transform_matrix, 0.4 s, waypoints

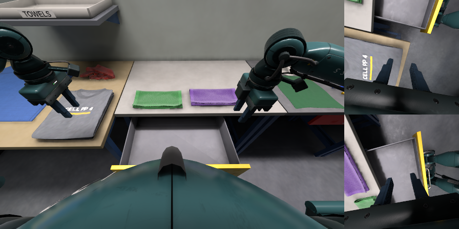R 376 -230 994, 1 0 -100, -100 1 -1, 40. L 389 342 1004, 1 0 -100, -100 0 -1, 40. Base. Head 0 50. Camera 106 0 1310, 64 0 -77, 0 -100 0
right matrix: -0.009 -1.000 0.010 0.376 -1.000 0.009 -0.002 -0.230 0.002 -0.010 -1.000 0.994; gripper: 0.040
left matrix: 0.005 -1.000 0.005 0.389 -1.000 -0.005 0.001 0.342 -0.001 -0.005 -1.000 1.004; gripper: 0.040
base: 0.000 0.000 0.000
head: -0.001 0.872

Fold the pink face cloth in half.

right matrix: -0.009 -1.000 0.016 0.376 -1.000 0.009 -0.003 -0.230 0.003 -0.016 -1.000 0.994
left matrix: 0.005 -1.000 0.005 0.389 -1.000 -0.005 0.001 0.342 -0.001 -0.005 -1.000 1.003
base: 0.000 0.062 0.001
